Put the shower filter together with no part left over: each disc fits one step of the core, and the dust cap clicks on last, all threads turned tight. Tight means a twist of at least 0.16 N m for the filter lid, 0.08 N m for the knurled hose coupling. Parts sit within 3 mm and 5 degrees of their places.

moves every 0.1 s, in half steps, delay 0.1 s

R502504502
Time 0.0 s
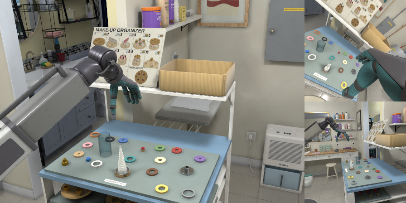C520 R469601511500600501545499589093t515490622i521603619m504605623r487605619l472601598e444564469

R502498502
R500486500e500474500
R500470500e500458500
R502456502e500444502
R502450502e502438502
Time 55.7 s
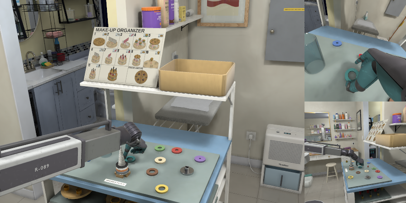C520 R467683566463590522555502584037t515509622i515586623m506536586r492531578l482532570e459635510

R500526494
R500530496
R500526500
R500516500
R502508500
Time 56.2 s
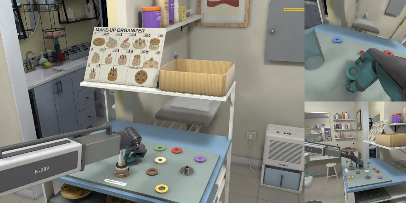C520 R467688565463590522555502584037t515509622i515586623m506536586r492531578l482532570e459639509

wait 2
Ri500498500
Rt499504500i500494500
Ri500496500
Ri500494500
Ri500492500
hold
Rt499504500
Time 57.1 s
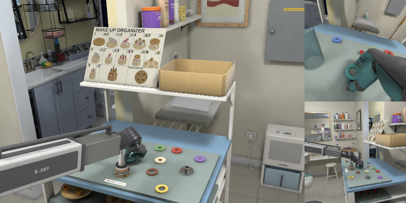C520 R467688565463590522555502584032t516511622i516580623m506536586r492531578l482532570e459639509

Rt499505500i499494500
hold
Rt499506500
Rt500509499i501492500m500499499r500500498l501500500
Rt501519497i502483498m500498496r500499496l501499497
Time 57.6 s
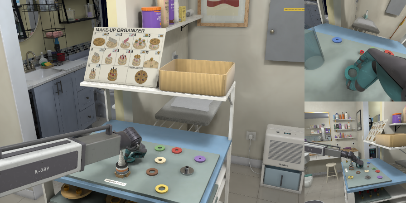C520 R467688565463590522555502584028t516512622i515576623m506536586r492531578l482532570e459639509

Rt501526494i503475495l502499496
R500504502m500498496r500499496l502499496
R500500502t501528493i503472494m500498496r500499496l502499496
R500496500m500498496r500499496l501499496
R500496500i503475494m500499496r500499496l501499496
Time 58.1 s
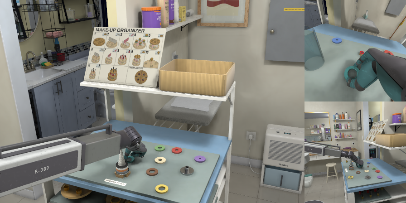C520 R467687565463590522555502584019t517518622i515571623m506533581r492530573l484530564e459638509

R500490500t501522495i503481496m500499496r500499496l501500497
R500482500t502515497i502489498m500499496r500499496l500500497
R502464500t502514497i501493499m500499496r500499496
R502446496500502500500t503514497m500499496r500499496l500500498
R499426486498504502500t503513497m500500496r500500496l500501498
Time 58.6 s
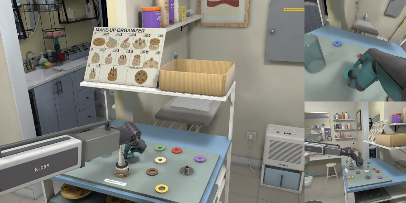C520 R467680565463590522555502583018t515517622i515570623m507532575r492529568l483530559e458634509

R496410474496506502500i501491499r500500496
R494410460496510504500t501513497i501489498m500501498
R491418444494514506500t501515497i502486498m500501498r500500497
R490428430494516508500t501518496i502483497
R487438423494518508500t502520495i502481496
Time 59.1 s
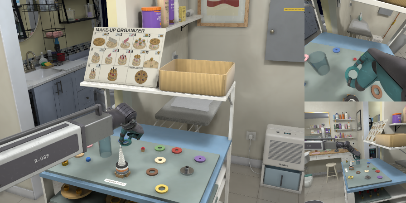C520 R465657554462590522562507578018t516518622i515571623m507533570r492528564l483531557e455614501

R487452423494518508500t502523494i502479495
R490470430494516508500t503526492i503477494
R495510456
R499546484498502502500
R502558500t503523494i503482496
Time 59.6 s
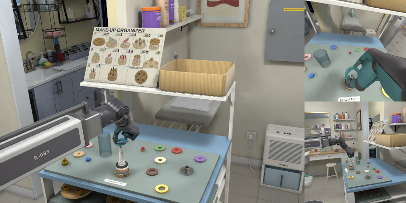C520 R463650538460589524571513569018t516517622i515569623m507533570r492528564l483531557e449605485

R502552502t502516496i501490498l501500500
R500530502t502514497i501491499
R500512502t502513497i501492499
hold
Rt501511498
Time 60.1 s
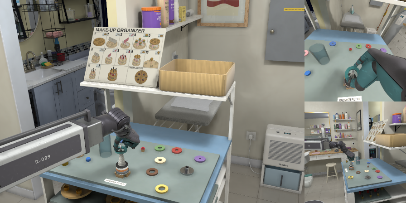C520 R462658538460588524571514569018t517518622i515571623m507533570r492528564l483531556e449612485

R502506500
R500524502
R500544502
R500556502
R500554502
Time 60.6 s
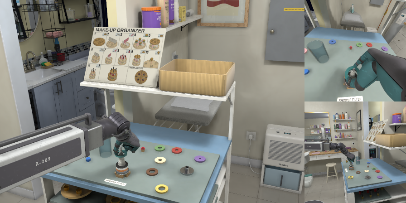C520 R462664538460589524571514569018t517518622i515571623m507533570r492528564l483531556e449616485

R500544502
R502534500
R502526500
R502522500
hold
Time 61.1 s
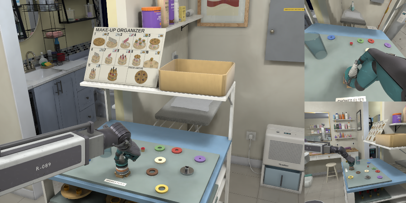C520 R462674538460589524571514569018t517518622i515571623m507533570r492528564l483531556e449624486

hold
R500504502
hold
Rt500509498i500493499l500500501
R502504500t500503500i500498500r500500499l500500501
Rt500499500i500501500r501500500l501500500
Rr500500499l501500500
Rt500498500i500501500r499500500
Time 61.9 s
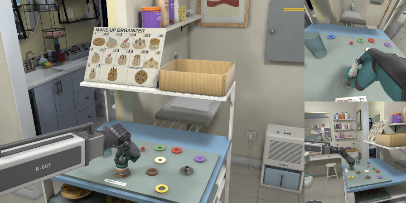C520 R462674538460589524571514569019t518518622i515572623m507533570r493528564l483531556e449625486

Ri500501500r499500500
Rt500496500i500503500
Rt499492500i500508500m500500504r500500503l500499503
Rt498491500i500511500m500501505r500499505l499500509
Ri500510500m500502511r499502508l499500507
Rt498498500m500502511r499501506l500502509
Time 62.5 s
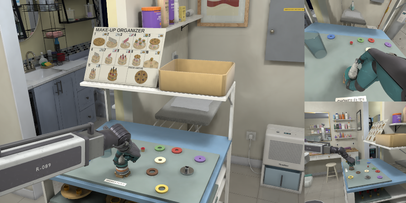C520 R462674538460589524571514569031t517510622i515580623m507533573r492528567l483530559e449625486

Rt499501500m499502510l500502506
R504502498m499502506r500501503l500502505
R517496483r500501503l500501503
R536490466
R555490451500500498500r500501502l500501502
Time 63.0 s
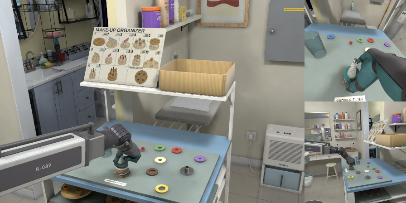C520 R464674537460589524571514569037t515509622i515586623m506536586r492530576l482532568e450625484

R571494440502500498500
R578504435502500496500
R580512437504500494500
R581520441504500492500
R581526443504500492500
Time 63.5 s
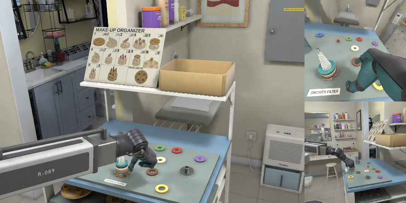C520 R482673521463589526571510569037t515509622i515586623m506536586r492531578l482533570e464625471

R577530447504500492500
R569534452504500494500
R552534465504500494500
R531532480
R512522493
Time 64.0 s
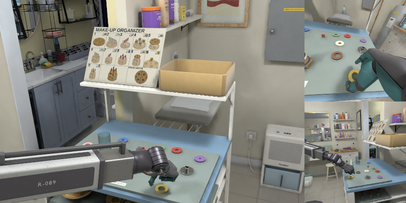C520 R501680508468590529572502570037t515509622i515586623m506536586r492531578l482533570e478632459

hold
hold
R500502500
R502504500
R502514500
R502526500
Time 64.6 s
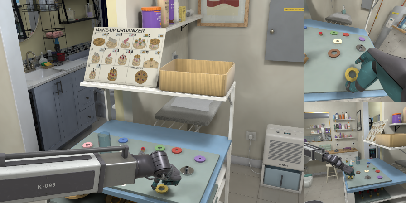C520 R503683507469590529572502570037t515509622i515586623m506536586r492531578l482533570e479634458

R500530500
R500528502
R500518502
hold
R500506502
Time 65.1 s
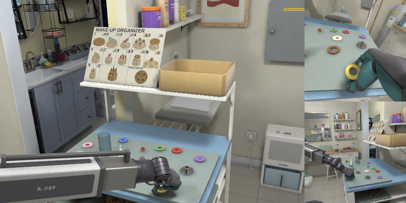C520 R503688506469590529572502570037t516509622i515586623m506536586r492531578l482533570e480639458

Rt499500500
Rt499501500i500498500
Rt499504500i500494500
Ri500496500m500500501
Ri500495500
Ri499493500
Rt499504500i499492500
Rt499505500i500494500
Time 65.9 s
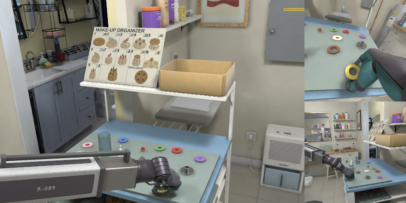C520 R503688506469590529572502570033t516509622i515580623m506536587r492531578l482533570e480638458

Rt499506500i500494500
hold
Rt499506500i500496500
Rt499507500i500495500
hold
Rt499507499
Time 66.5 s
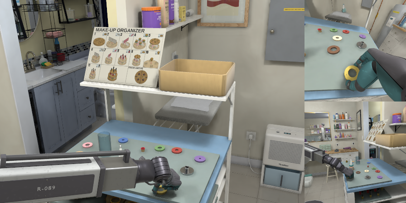C520 R503688506469590529572502570029t516511623i515574623m506536587r492531578l482533570e480638458

Rt500517497i501487498m500499497r500499497l501499498
Rt501525494i503478495m501498496r500499496l501499496
Rt501527494i503474494m501498496r500499496l502499496
Rt501526494i504473494m500498496r500499496l502500496
R500504502i503474494m500498496r500499496l502500496
R500500502m500498496r500499496l501499496
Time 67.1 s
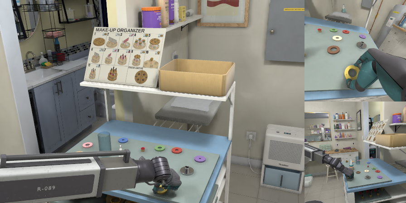C520 R503688506469590529572502570024t516514622i515573623m507534582r492530574l483532565e480638458

R500496502m500499496r500499496l500499496
R500496502t500523494m500499496r500499496l500499496
R500490500t501524493i503478494m500499496r500499496
R498482502t502517496i502486497m500499496r500499496l501500497
R490470509t502511498i501493499m500499496r500500496
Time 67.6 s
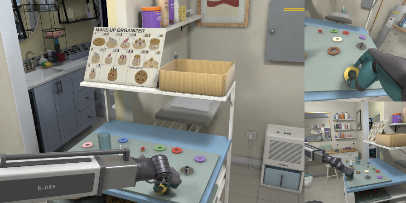C520 R503686506469590529572502570018t515517622i515569623m507532576r492528568l483530559e479637458

R479456519498500502500i501494499m500500497
R462444532r500500497
R447442545498500504500t501512498i501491499m500501498r500501498
R437440552496500506500t502514497i502488498
R435442556496500506500t502516496i502485497m500501498r499501498l500500501
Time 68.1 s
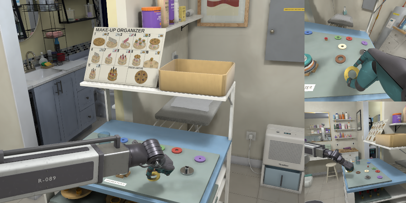C520 R495673513468590528572504569018t516517622i515570623m507531572r492528565l484531556e473625463

R433444556498500506500t502519495i502482496
R433446554498500506500t502522494i502481495
R433446554496500506500t503525493i503479495
R435446556496500506500
R437448554498500506500
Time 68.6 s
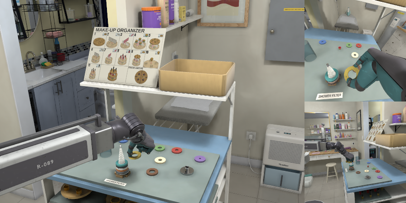C520 R476656527463590525572510569018t516517622i515569622m507532570r492529565l483531556e458611476

R441458550498500504500
R456492537498498504500
R477528521
R493548510
R500546504t502517496i501486498r500500498
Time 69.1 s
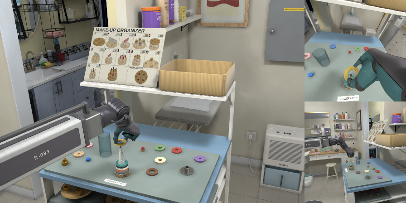C520 R463650537460589523571514569018t516517622i516569623m507532570r492529565l483531556e449606485

R502530500t502511498i500493499
R502512500
Rt502510498
Rt501510498
R502506500
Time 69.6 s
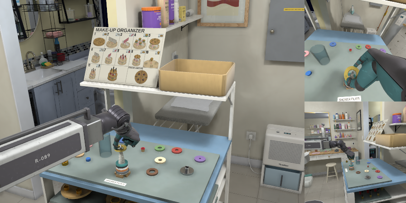C520 R462656538460589523571514569019t517518622i515570623m507532570r492529564l483531556e449611485

R502524502
R502544502
R502556502
R502556500
R502544502t500511497i502490498
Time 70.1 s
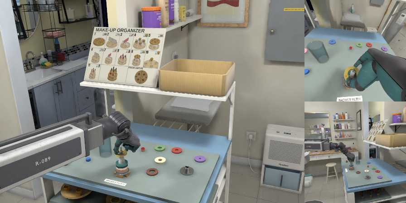C520 R463664538460589523571514569019t517518622i515571623m507532570r492529564l483531556e449617485

R502532502t500510498i501491499
R500526500
R500522500
R502514502t501513497i502488498
hold
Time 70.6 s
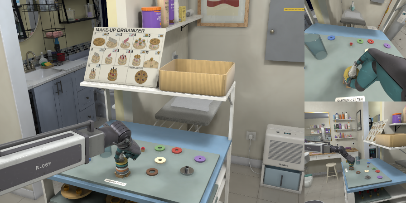C520 R463672538460589523571514569019t516517622i515571623m507532570r492529564l483531556e449623486

Rt501515497i502487498
R500504500t501514497i501489498
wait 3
Rt501508499i501493499r500500499
Rt500501500i500499500r500500499l500500501
Rt500499500i500501500r499500500l500500499
Rr499500500l501500500
Rt500498500i500501500r500500499l501500500
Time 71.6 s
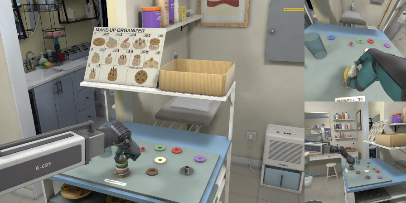C520 R463672538460589523571514569020t517517622i515571623m507532570r492529564l483531556e449624486

Ri500501500r501500500
Rt500495500i500504500
Rt499491500i500510500m500500503r500501504l500500502
Rt499491500i500512500m500502511r499501506l499500508
Rt499495500i500510500m500502512l499500507
Rt499500500m499502511r499501508l500501509
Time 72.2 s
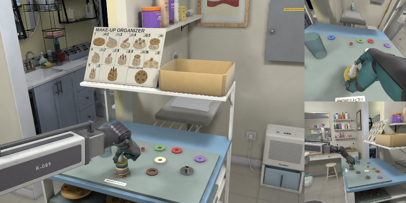C520 R463673538460589523571514569033t516508622i515581623m507533574r492529568l483530559e449624486

Rt499502500m499502507r499502507l500501506
R510500495l500502505
R531490484l500501502
R557490479502500496500m500501501r500500501l500501502
R585506487506500492500m500501501l500501502
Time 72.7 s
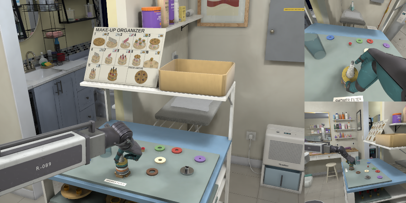C520 R465671536460589523571514569037t515509622i515586623m506535586r491531577l482532568e451623484

R600526500507498490500
R601542510507498490500
R585548513505500490500l500500501
R559546511504500492500
R532538506
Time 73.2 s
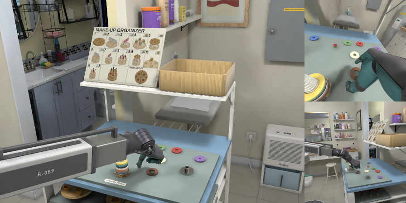C520 R489678537467590528571504570037t515509622i515586623m506536586r491531578l482533570e470630484

R514522503502500498500
hold
hold
hold
hold
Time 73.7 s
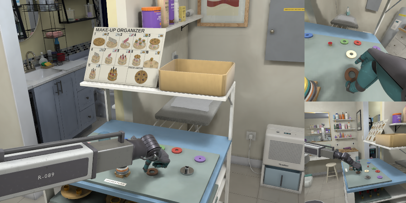C520 R493683537469590529571502571037t515509622i515586623m506536586r491531578l482532570e473634485

R500514500
R498526500
R498530500
R500526500
R502518500
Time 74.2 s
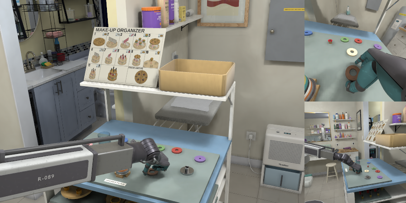C520 R493687537469590529571502571037t515509622i515586623m506536586r491531578l482532570e473638485

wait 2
Rt499501500i500498500
Rt499504500i500494500
Ri499496500
Ri499495500
Ri499493500
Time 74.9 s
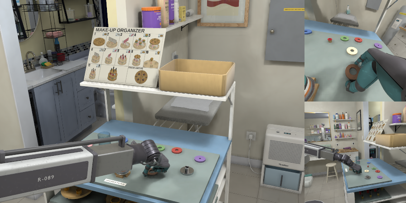C520 R493688537468590529571502571035t516509622i515582623m506536587r491531578l482532570e473639485

Rt499504500i500493500
R500506502t499505500i500493500
Rt499505500
Rt499505500i500495500
Rt499506500i500495500
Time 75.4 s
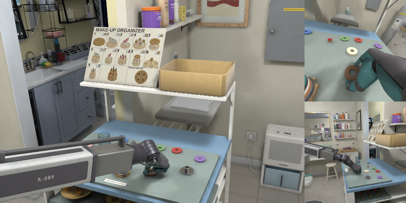C520 R493688537469590529571502571030t516511622i515576623m506536586r491531578l482532570e473639485

Rt499502500i500499500
Rt500511498i501491499m500499499r500500498l501500499
Rt500521496i502482497m500498496r500499496l501499496
Rt501527494i503475495l502499496
Rt501525494m500498496r500499496l502499496
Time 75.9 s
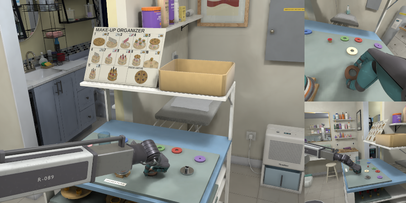C520 R493688537469590529571502571025t516514622i515574623m506535584r491531576l482532567e473639485

R500502502t501525494i503474494m500498496r500499496l502500496
R500500502m500498496r500499496l501499496
R500498502m501499496r500499496l501499496
R500496502t500522494i503478495m501499496r500499496l500499496
R500490502t501523494m500499496r500499496
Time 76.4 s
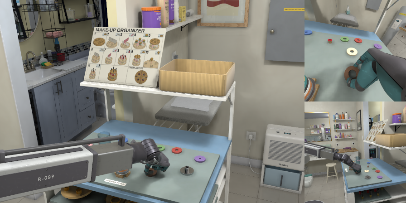C520 R493687537469590529571502571019t516517622i515570622m507533578r491529571l484530561e473638485

R500482500m500499496r500499496l500500498
R498466500t502524493m500499496r500500496l500501498
R492448500498500502500t502517496i502488498m500500496r500500496
R476432501t501511498i500495500r500500496
R460420502496500504500i500492499m500501498
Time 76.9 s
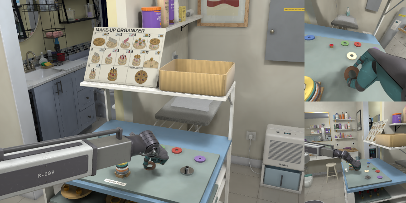C520 R492677537468590528571503571018t516517622i516570623m507532572r492528566l483531557e472631485

R444420503496502506500t501513497i501488498m500501498r500500497
R434426504496502508500t502514497i502484497
R430430504496500508500t502518496i503483497
R428434504494500508500t502521495i503481496
R428442502494500508500t502523494i503479495
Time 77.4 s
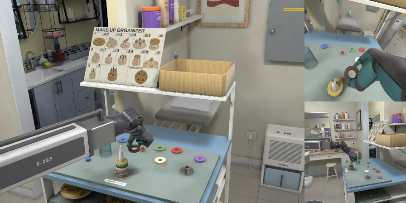C520 R475655538464590526571509570019t517517622i516570623m507533570r492528564l483531556e460612485

R434454504496500506500i502479495
R456488503498500504500t502527492i502475494
R480520503500500504500i502476494
R496526502t502524494i503480496
Rt501517496i502488498
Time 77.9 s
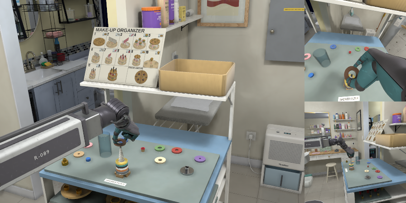C520 R462650538460589524571514569019t516517622i515570623m507533570r492528564l483531556e449605485

Rt501514497i501490499
hold
R500506502498500500500
R500518502494498494500
R500532504489498491500
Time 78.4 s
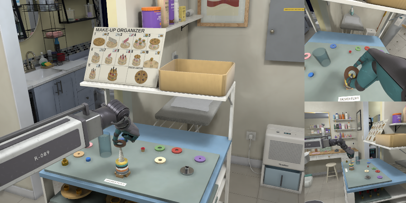C520 R462651538460589523571514569019t517517622i515570623m507533570r492528564l483531556e449606485

R500544504487498489500
R500548504487498489500
R500552504492498492500
R500554502
R502544500500500498500
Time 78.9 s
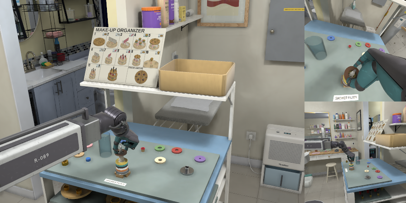C520 R462663538468594514571514569019t517517622i515570623m507533570r492528564l483531556e446612490

R502532500
R502526500
R500522500
R500514500t500514497
hold
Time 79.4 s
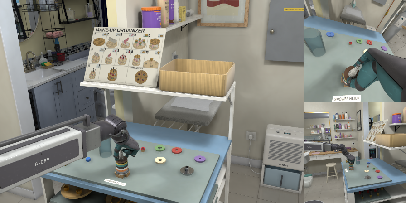C520 R462670538468594514571514569019t517517622i515570623m507533570r492528564l483531556e446619489

hold
Rt500510498i501492499
Rt500503500i500497500r500500499
Rt500499500i500501500r500500501l500500501
Rr499500500l500500499
Rt500499500i500501500r500500499l500500499
Rt500498500i500501500r500500499l501500500
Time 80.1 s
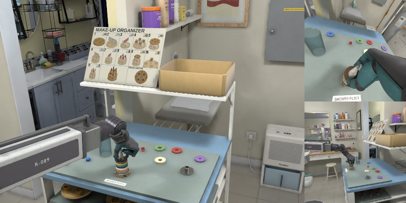C520 R462670538468594514571514569020t516517622i515572623m507533570r492528565l483531555e446619489

Rt500496500i500503500l500500501
Rt499492500i500508500m500500504r500500503l500500505
Rt499490499i500512499m500501505r500500505
Rt499491499i500512499m499502511r500502508l500500506
R502498502t499496500i500507500m500501506r500501506l500501509
R502474502t499500501i500502500m500501504r500502507
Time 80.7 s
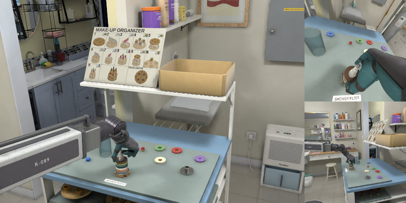C520 R462670538468594514571514569039t515506621i515585623m507534578r492529571l483531561e445619489

R496448506t500503500m500502507r500502504l499501505
R483428521502500500500t500503500r500501502
R468424542504500500500t500503500r500501502l500501503
R454442563506500500500
R440468578506502500500
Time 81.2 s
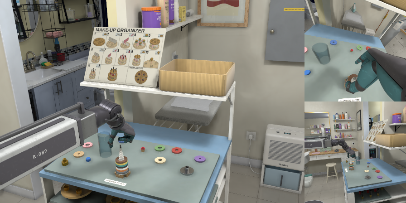C520 R457654544469594516571512569037t515508622i515586623m507536586r492531578l482532569e442608493

R435490584506502502500l500500501
R433500586506500502500
R433506586506500500500l500500501
R435506584506500500500m500500501
R435506586506500500500
